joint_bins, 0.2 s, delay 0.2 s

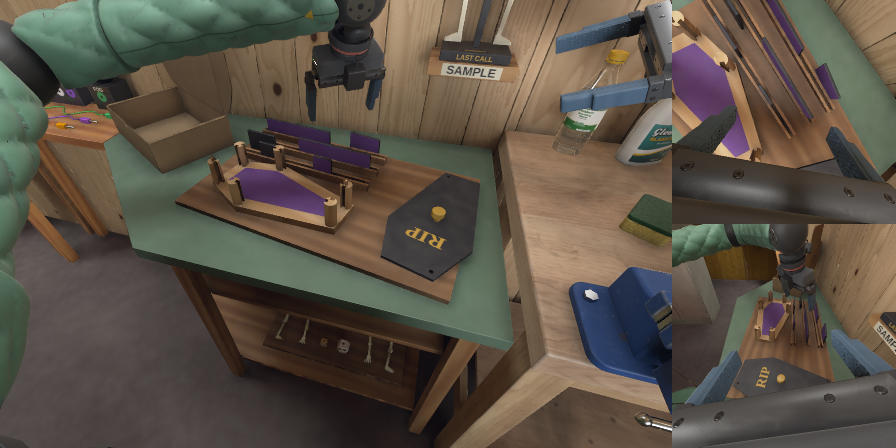R joints 62 64 -35 127 -61 56 -38, 614 -186 260, 20 90 -38, 96 -9 28, 110. L joints 99 40 -83 114 -99 102 103, 735 127 133, 30 15 -94, 52 -85 3, 110. Torso joints 514. Camera 142 15 397, 71 15 -69, 20 -98 0

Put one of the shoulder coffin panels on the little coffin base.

128 128 128 128 128 128 128 255 142 126 107 123 129 129 142 255 127
